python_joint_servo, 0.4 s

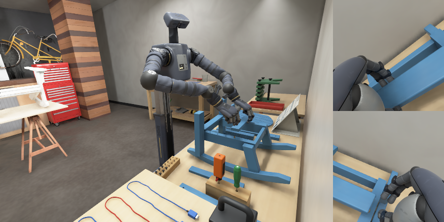R joints 59 55 -86 105 37 -41 78, 547 -179 306, 1 34 -94, 100 -2 0, 16, tips 15 31 124, 24 62 125, 7 63 125, -10 40 66, -22 40 59. L joints 53 17 -82 87 18 -72 75, 565 0 261, 3 0 -100, -100 4 -3, 41, tips 15 -18 124, 24 -74 126, 6 -74 126, -10 -42 56, -22 -41 51. Torso joints 881. Base. Camera 817 -1048 664, -62 73 -30, 77 63 -7
right.servo_j([1.030, 0.955, -1.501, 1.837, 0.640, -0.717, 1.360])
right.gripper.move(0.016)
right.move_thumb(0.015, 0.031, 0.124)
right.move_index(0.024, 0.062, 0.125)
right.move_middle(0.007, 0.063, 0.125)
right.move_ring(-0.010, 0.040, 0.066)
right.move_little(-0.022, 0.040, 0.059)
left.servo_j([0.929, 0.292, -1.425, 1.518, 0.312, -1.258, 1.304])
left.gripper.move(0.041)
left.move_thumb(0.015, -0.018, 0.124)
left.move_index(0.024, -0.074, 0.126)
left.move_middle(0.006, -0.074, 0.126)
left.move_ring(-0.010, -0.042, 0.056)
left.move_little(-0.022, -0.041, 0.051)
torso.move(0.881)
base.move(0.000, 0.000, 0.000)

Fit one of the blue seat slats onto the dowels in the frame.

right.servo_j([1.030, 0.957, -1.501, 1.838, 0.640, -0.716, 1.360])
right.move_thumb(0.016, 0.031, 0.125)
right.move_little(-0.021, 0.040, 0.058)
left.servo_j([0.898, 0.246, -1.442, 1.447, 0.267, -1.226, 1.328])
left.gripper.move(0.026)
left.move_thumb(0.017, -0.040, 0.119)
left.move_index(0.023, -0.062, 0.123)
left.move_middle(0.006, -0.062, 0.122)
left.move_ring(-0.011, -0.042, 0.056)
